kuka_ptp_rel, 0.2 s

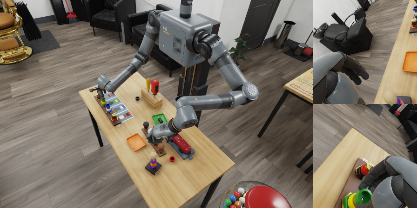R joints 13 14 -22 76 -9 -97 118, 515 -297 83, 2 11 -99, -12 -99 -11, 23, tips 15 26 123, 25 65 124, 6 67 125, -14 43 56. L joints -13 60 8 119 77 -65 -24, 469 371 287, 0 0 -100, -76 65 0, 58, tips 17 -10 124, 27 -84 125, 6 -85 125, -13 -40 66. Torso joints 835. Base. Camera 813 811 1064, -42 -59 -69, -82 57 1

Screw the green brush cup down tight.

R: PTP_REL {A1 0.00, A2 -0.13, A3 -0.18, A4 -0.18, A5 -0.42, A6 -0.06, A7 0.68}
R: GRIP(8.5)
L: PTP_REL {A1 0.09, A2 -0.01, A3 -0.05, A4 -0.18, A5 0.07, A6 0.00, A7 -0.12}
L: GRIP(58.2)
